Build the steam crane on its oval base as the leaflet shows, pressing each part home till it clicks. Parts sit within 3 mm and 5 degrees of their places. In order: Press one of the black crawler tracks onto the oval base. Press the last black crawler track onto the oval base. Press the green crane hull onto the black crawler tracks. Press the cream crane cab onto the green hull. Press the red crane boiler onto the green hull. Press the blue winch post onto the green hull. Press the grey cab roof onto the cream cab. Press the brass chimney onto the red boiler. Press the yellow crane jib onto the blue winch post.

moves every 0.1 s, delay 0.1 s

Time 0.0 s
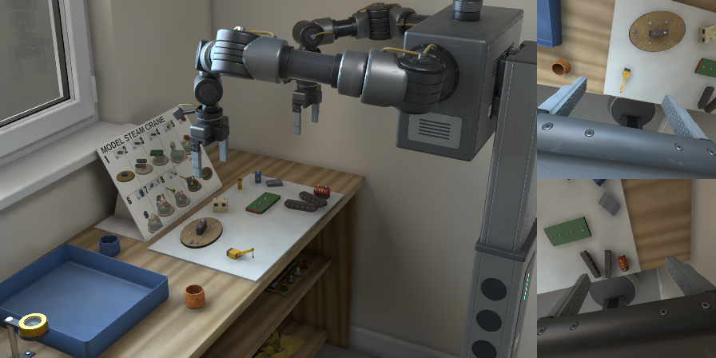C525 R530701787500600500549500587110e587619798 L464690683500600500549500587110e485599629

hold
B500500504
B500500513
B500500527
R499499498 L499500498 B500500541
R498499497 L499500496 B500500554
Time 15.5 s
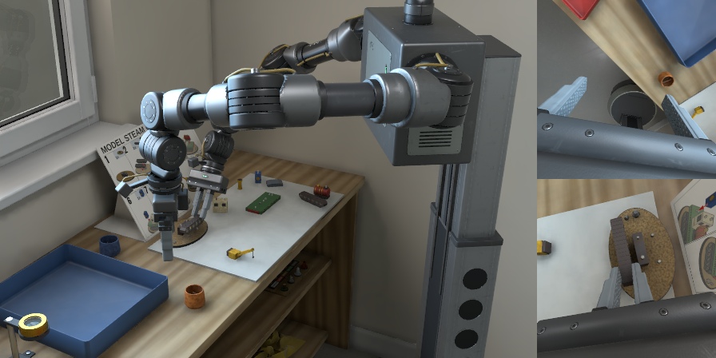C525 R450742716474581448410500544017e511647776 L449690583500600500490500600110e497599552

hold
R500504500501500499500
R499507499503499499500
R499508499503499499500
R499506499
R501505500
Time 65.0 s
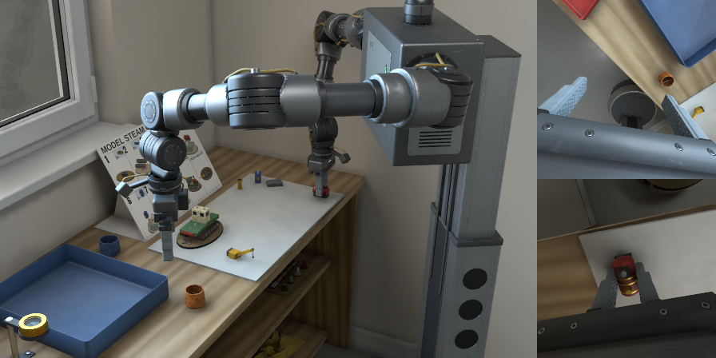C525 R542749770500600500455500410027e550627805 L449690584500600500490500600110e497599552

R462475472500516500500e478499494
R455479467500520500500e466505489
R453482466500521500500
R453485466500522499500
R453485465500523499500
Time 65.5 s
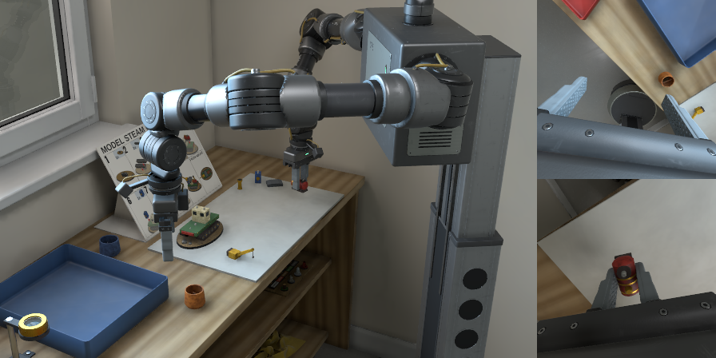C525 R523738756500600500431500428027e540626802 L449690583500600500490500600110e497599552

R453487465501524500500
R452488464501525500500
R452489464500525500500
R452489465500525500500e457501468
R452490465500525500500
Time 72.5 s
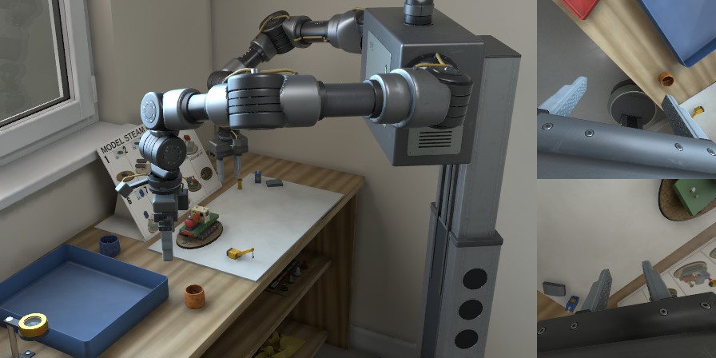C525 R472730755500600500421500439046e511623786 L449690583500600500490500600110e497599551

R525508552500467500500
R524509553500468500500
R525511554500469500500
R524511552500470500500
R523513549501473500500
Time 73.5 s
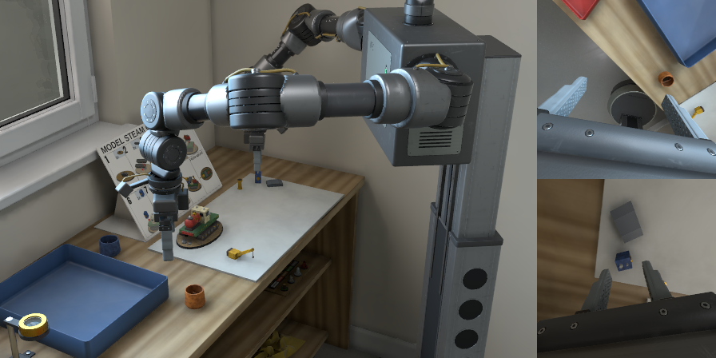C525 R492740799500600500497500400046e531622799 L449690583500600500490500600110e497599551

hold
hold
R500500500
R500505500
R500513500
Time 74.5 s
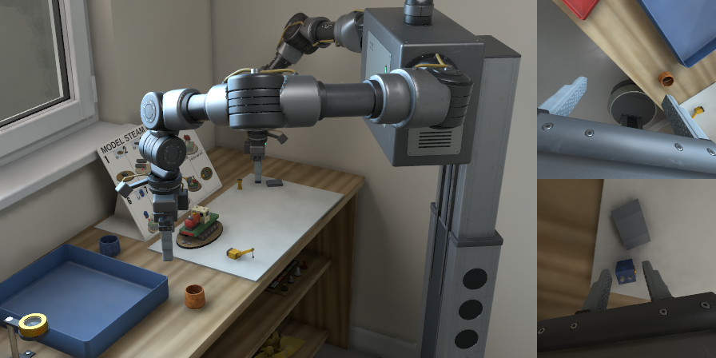C525 R492750799500600500499500400046e528628796 L449690583500600500490500600110e497599551

hold
hold
R500500500500500500460
R500500500500500500460
R500500500500500500460
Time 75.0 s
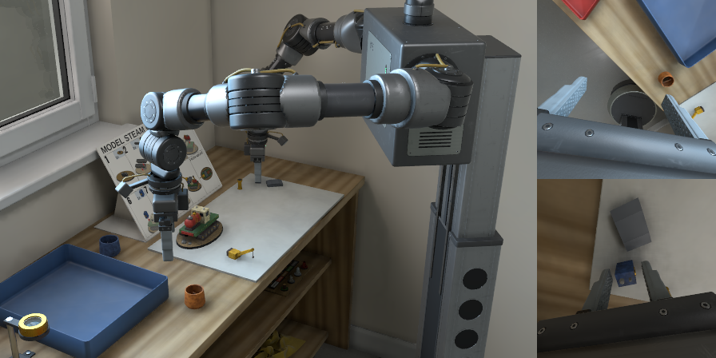C525 R492750799500600500499500400036e527629796 L449690583500600500490500600110e497599552

R501500500500500500471
hold
hold
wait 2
R498487497500506500500
R496474491500512500500
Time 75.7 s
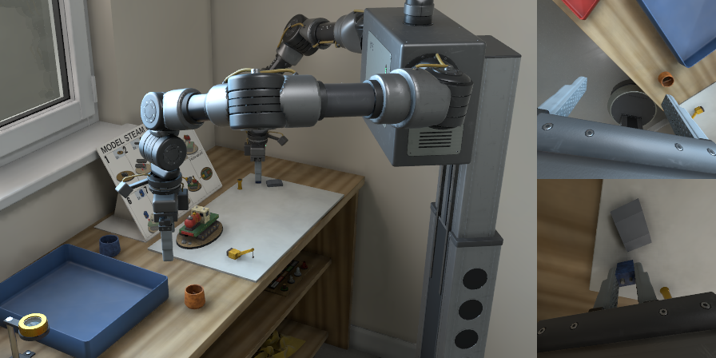C525 R492750799500600500499500400023e527629796 L449690583500600500490500600110e497599552

R490465478500520500500
R485467466500527500500
R480471456500533500500
R478477452500535499500
R478482450500536499500
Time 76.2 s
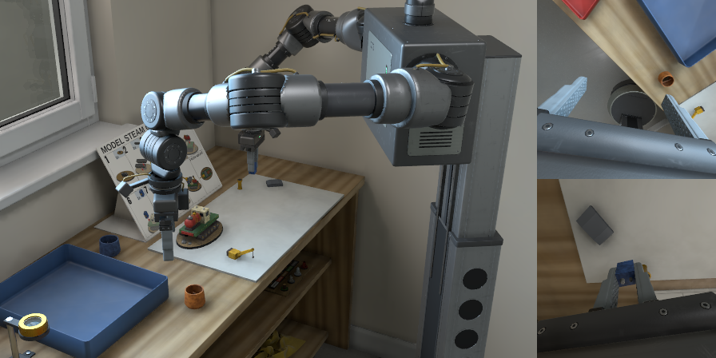C525 R487736788499600500464500407023e529622798 L449689583500600500490500600110e497599552

R478485450500537499500
R478487450500539500500
R477488449500540500500
R477490448500540500500
R477491448500539500500e468505473
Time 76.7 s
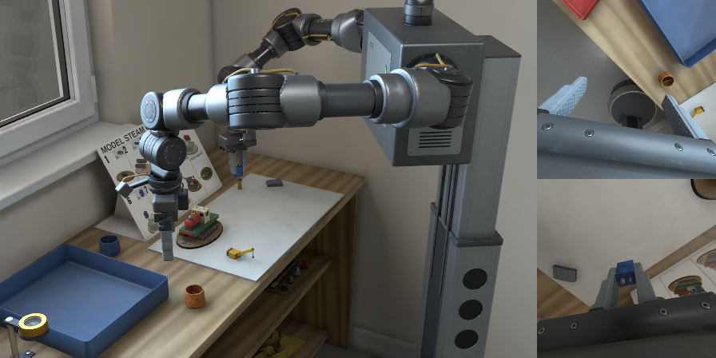C525 R476729763500600500416500446023e517624791 L449690583500600500490500600110e497599552

R477493449500538500500
R477494449500537500500
R477496448500536500500
R477497448500534500500
R479499452500530500500
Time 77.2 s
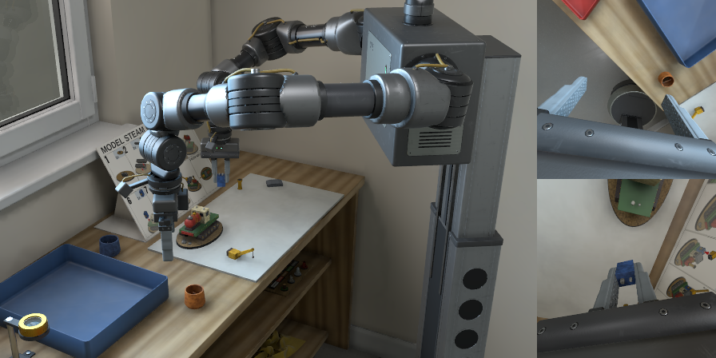C525 R465726738500600500400500507023e502628776 L449690583500600500490500600110e497599552

R482502458500525500500
R488506472500517500500
R493508485500509500500
R498506496
R500503499499501501500
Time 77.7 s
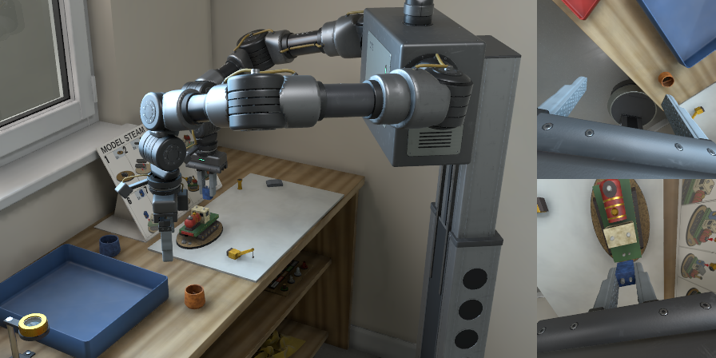C525 R457727721501600500409500543023e493633761 L449690583500600500490500600110e497599552

hold
hold
hold
hold
R500508500501500500500
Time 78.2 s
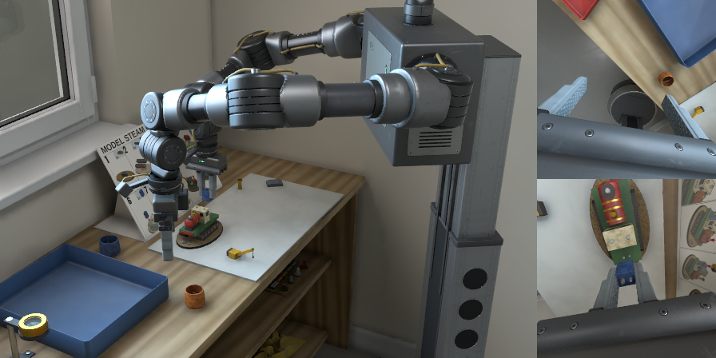C525 R457728721500600500410500543023e493633762 L449690583500600500490500600110e497599552

R500516500
R501523500
R500522501e499509493
R500518501
R499511500
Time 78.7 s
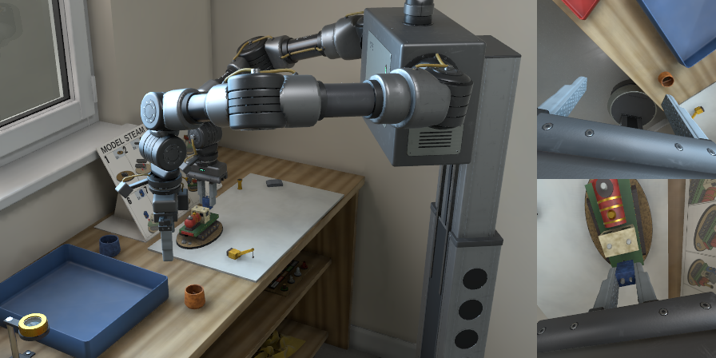C525 R457736721500600501410500543023e493637759 L449690583500600500490500600110e497599552

R500507500
R501506500
R501504500
hold
hold
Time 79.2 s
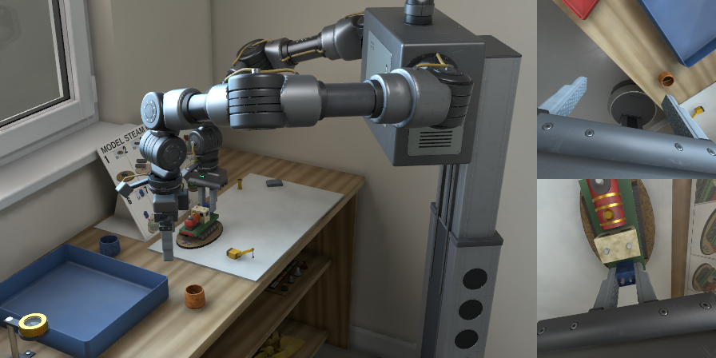C525 R457740721500600501410499543023e493639758 L449690583500600500490500600110e497599552

hold
R499504499
R499507498
R499509498
R499510498
hold
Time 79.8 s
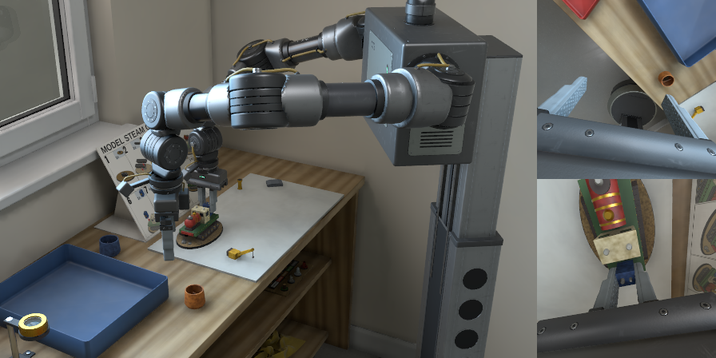C525 R457740721500600501410499543023e493639757 L449689583500600500490500600110e496599552

hold
R500506499
R500503499
R500500500
R500498500
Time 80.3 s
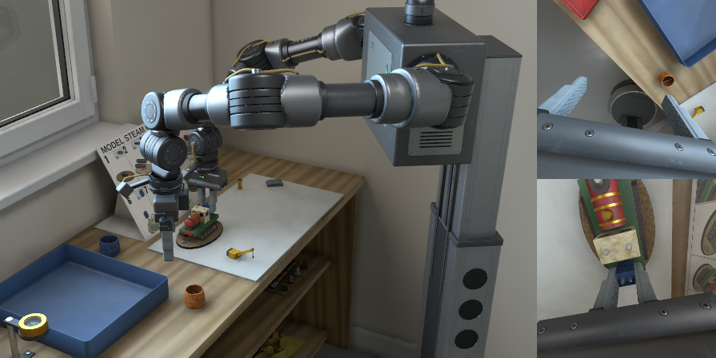C525 R457740721500600501410499543023e493639757 L449690583500600500490500600110e497599552

hold
hold
hold
R500500500500500500513
hold
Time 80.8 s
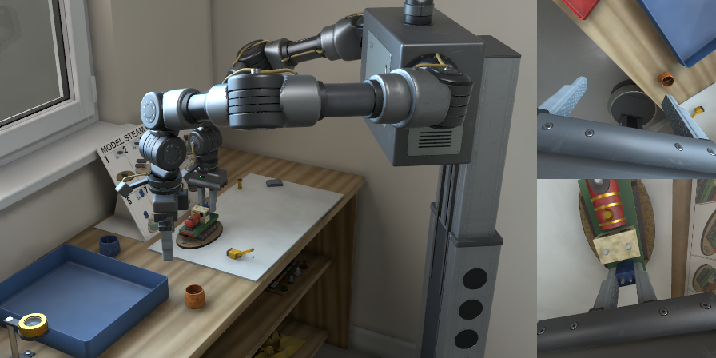C525 R457740721500600500410500543023e493639758 L449690583500600500490500600110e497599551

hold
hold
hold
hold
R500488500
R502476502
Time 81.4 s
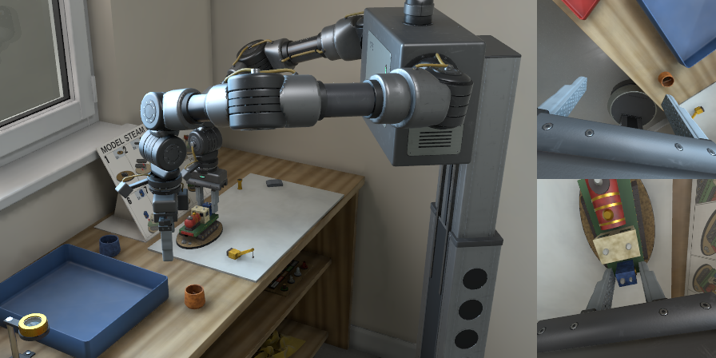C525 R457740721500600500410500543036e493639758 L449690583500600500490500600110e497599551

R509471514500497500500
R519478527500494500538
R527486541500491500500
R532494547500490499500
R534499550500489499500
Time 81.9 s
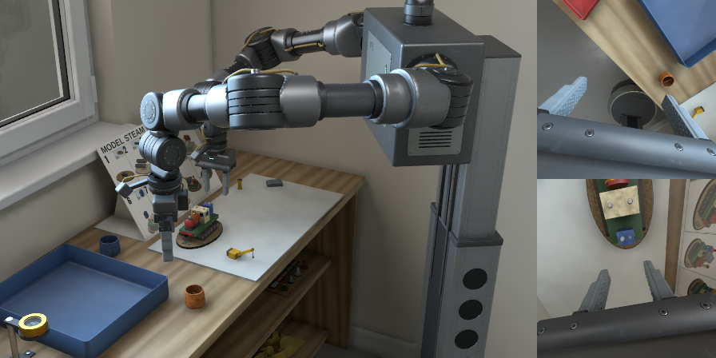C525 R464729732499600501407499536057e499632770 L449690583500600500490500600110e497599552

R534502550500488499500e535488540
R534503550500488500500
R534504549500488500500
R534506549500488500500
R533507549500488500500
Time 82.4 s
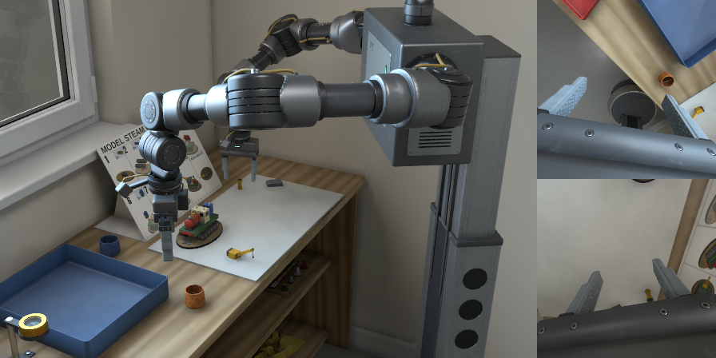C525 R481730756500600501401500516074e516628789 L449690583500600500490500600110e497599551

R533509550500488500500
R533510549500488500500
R533512548500488500500
R532514548500489500500
R530518545500490500500
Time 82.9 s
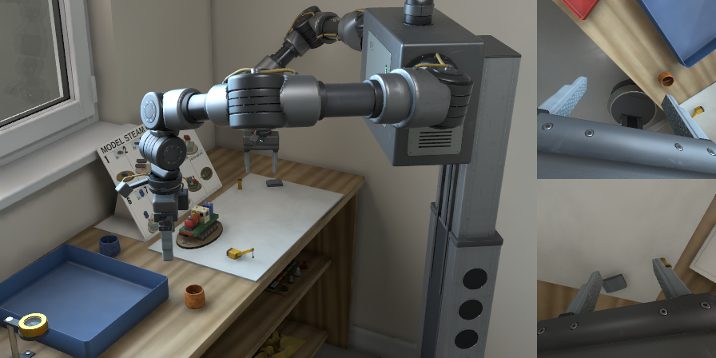C525 R497735780500600500400500496074e535624800 L449690583500600500490500600110e497599551

R526520538500492500500
R517521526500494500500
R509517513500496500500
R502511504
hold
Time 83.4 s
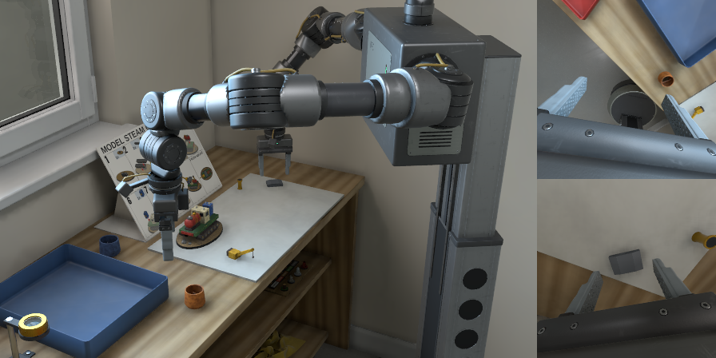C525 R506745794500600500401500485074e542625803 L449690584500600500490500600110e497599551

hold
hold
R500507500
R500515500
R501519499
R500516500e492508495
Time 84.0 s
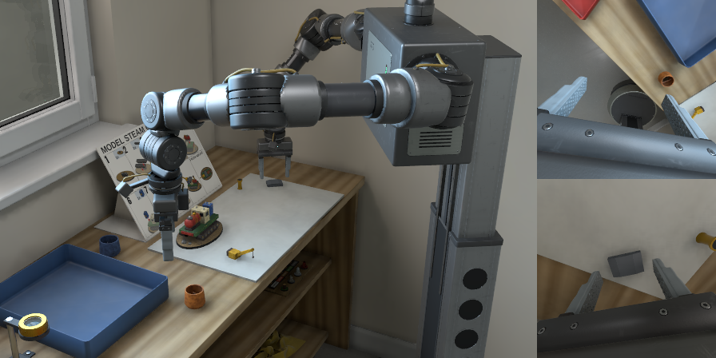C525 R506748794500600500401500485074e540627802 L449690583500600500490500600110e497599552

R501511500e493505496
R500506500
R500503500
hold
R500500500
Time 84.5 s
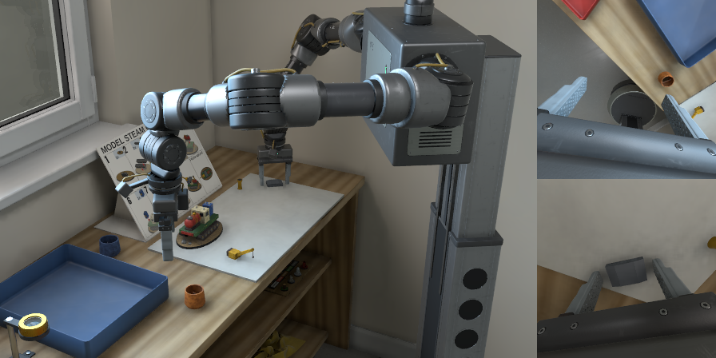C525 R506753794500600500401500485074e538630800 L449690583500600500490500600110e497599552

R500500500500500500460
R500500500500500500460
R500500500500500500460
hold
hold
R501499500500500500460
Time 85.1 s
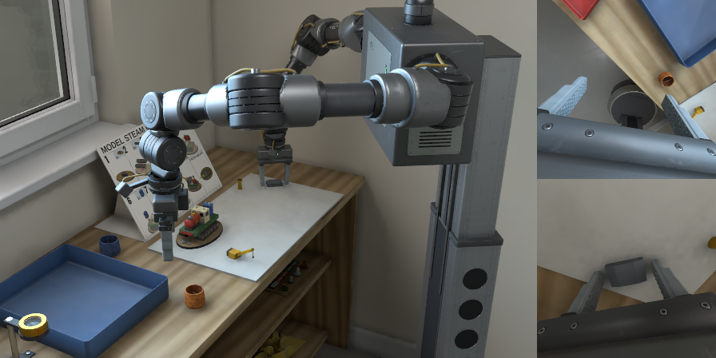C525 R506753794500600500401500485063e537630800 L449690583500600500490500600110e497599552

R501499500500500500460
R500499500500500500490
R500500500500500500490
R500500500500500500490
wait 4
R496488494500502500500
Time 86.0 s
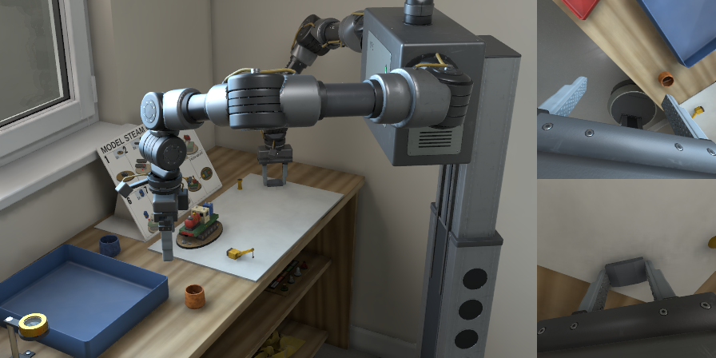C525 R506753794500600500401500485052e538630800 L449690583500600500490500600110e497599552

R492477487500503500500
R483471475500505500500
R478474465500507500500
R472477457500509500500
R471480455500509499500
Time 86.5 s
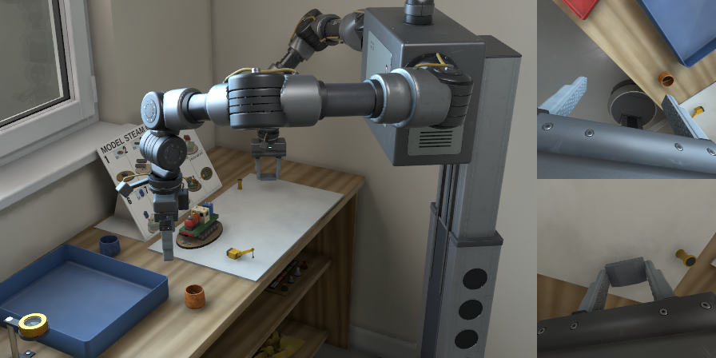C525 R499743784499600500400499493052e537626801 L449689583500600500490500600110e497599552

R470483454500509499500
R470484454500510500500e467503482
R470485453500510500500
R469486453500510500500
R470488453500510500500
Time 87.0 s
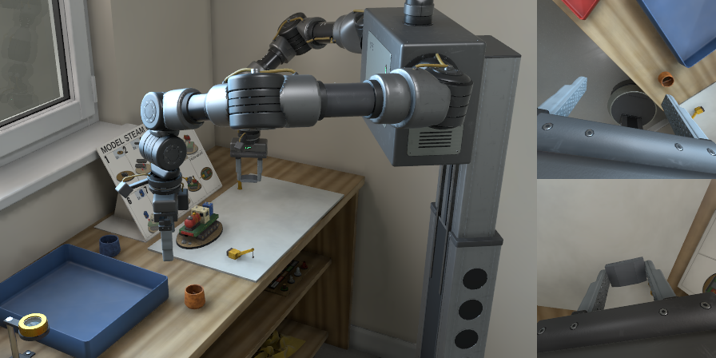C525 R484734761500600500400500509052e523627794 L449690583500600500490500600110e497599552

R470489453500511500500
R470489453500511500500
R469490453500510500500
R469491453500510500500
R470492452500510500500e466502460
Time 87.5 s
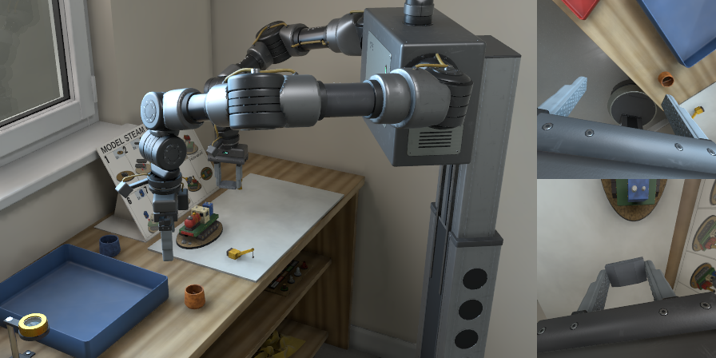C525 R471730741500600500403500525052e507630780 L449690583500600500490500600110e497599552

R470494452500509500500e468501458
R470495452500508500500
R472499457500507500500
R476502462500507500500
R484507475
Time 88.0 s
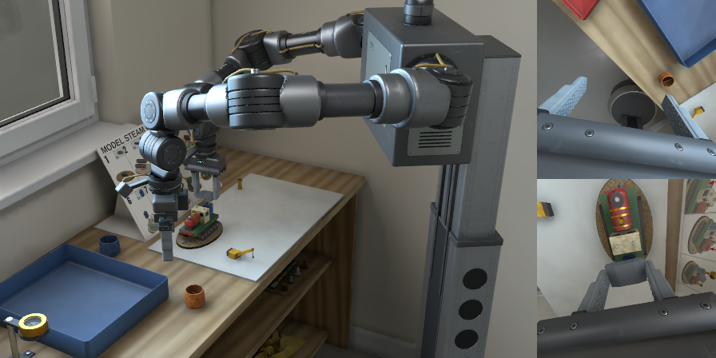C525 R455727716501600500408501540052e492632759 L449690583500600500490500600110e497599552

R492510487500502501500
R498508497
hold
hold
hold
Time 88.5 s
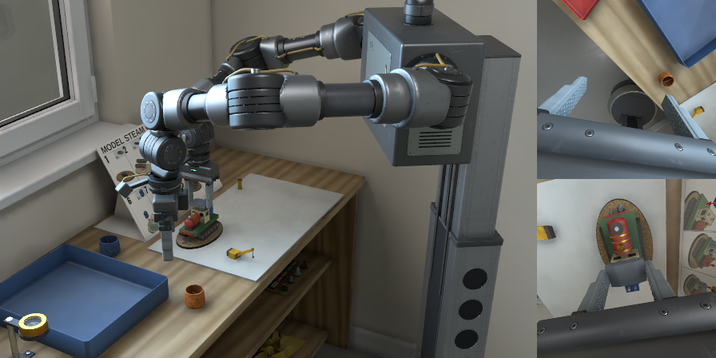C525 R452730711500600500410500543052e489635751 L449690584500600500490500600110e497599552

R500500500
R500501500
R500502500
R500504500
R500504500
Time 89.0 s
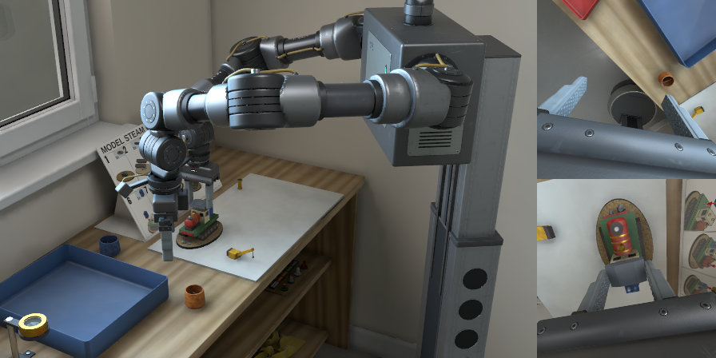C525 R452731711500600500410500543052e489635751 L449690583500600500490500600110e497599552

R500505500
R500504500
R500504500
hold
hold
